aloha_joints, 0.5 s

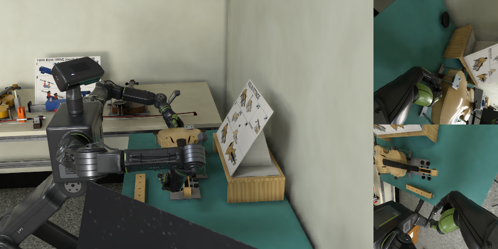R joints 138 63 -140 71 151 -115 32, 343 -372 241, -78 59 -19, 39 22 -90, 8, tips 15 30 124, 15 64 125, 7 44 74, -10 40 66, -21 39 59. L joints 77 90 -89 97 150 -54 49, 431 328 101, 2 -100 -4, -64 -5 76, 3, tips 16 -37 124, 24 -58 125, 7 -54 124, -10 -43 56, -22 -41 51. Torso joints 289. Base. Camera 372 -1656 931, 5 92 -38, 100 -6 -2
[1.351, 1.564, -1.561, 1.695, 2.622, -0.936, 0.861, 0.03, 0.016, -0.037, 0.124, 0.024, -0.058, 0.125, 0.007, -0.054, 0.124, -0.010, -0.043, 0.056, -0.022, -0.041, 0.051, 2.406, 1.104, -2.438, 1.231, 2.640, -2.011, 0.563, 0.09, 0.015, 0.030, 0.124, 0.015, 0.064, 0.125, 0.007, 0.044, 0.074, -0.010, 0.040, 0.066, -0.021, 0.039, 0.059, 0.289, 0.000, 0.000, 0.000]

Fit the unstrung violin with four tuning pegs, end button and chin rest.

[1.348, 1.562, -1.560, 1.718, 2.613, -0.914, 0.875, 0.00, 0.017, -0.052, 0.119, 0.021, -0.048, 0.122, 0.005, -0.048, 0.121, -0.010, -0.043, 0.056, -0.021, -0.041, 0.051, 2.405, 1.104, -2.438, 1.230, 2.641, -2.011, 0.562, 0.09, 0.015, 0.030, 0.124, 0.016, 0.064, 0.126, 0.007, 0.044, 0.074, -0.010, 0.040, 0.065, -0.021, 0.040, 0.059, 0.289, 0.000, 0.000, 0.000]
